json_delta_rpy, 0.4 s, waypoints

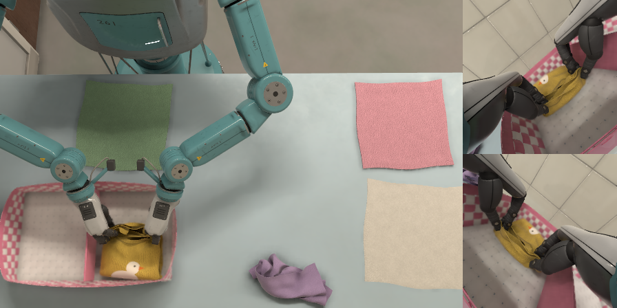R 641 -51 815, 25 18 -95, 94 20 29, 1, tips 17 35 125, 22 52 126, 3 49 125. L 642 60 816, 26 -18 -95, -94 19 -29, 0, tips 15 -39 124, 22 -50 126, 4 -49 124. Base. Camera 731 261 2042, -23 0 -97, 0 100 0

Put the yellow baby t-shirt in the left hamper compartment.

{"right": {"position": {"x": -9.1, "y": -0.7, "z": 1.3}, "rotation": {"roll": -0.8, "pitch": 2.7, "yaw": 0.0}, "grip": 0.36, "thumb": {"thumb_x": -2.3, "thumb_y": -13.2, "thumb_z": -1.0}, "index": {"index_x": -0.8, "index_y": 19.2, "index_z": -1.0}, "middle": {"middle_x": 1.7, "middle_y": 22.5, "middle_z": -0.2}}, "left": {"position": {"x": -8.4, "y": 0.3, "z": 0.6}, "rotation": {"roll": 0.8, "pitch": 3.2, "yaw": 0.1}, "grip": 0.34, "thumb": {"thumb_x": 0.7, "thumb_y": 15.8, "thumb_z": 0.1}, "index": {"index_x": -0.7, "index_y": -20.4, "index_z": -0.6}, "middle": {"middle_x": -0.1, "middle_y": -21.5, "middle_z": 1.9}}}
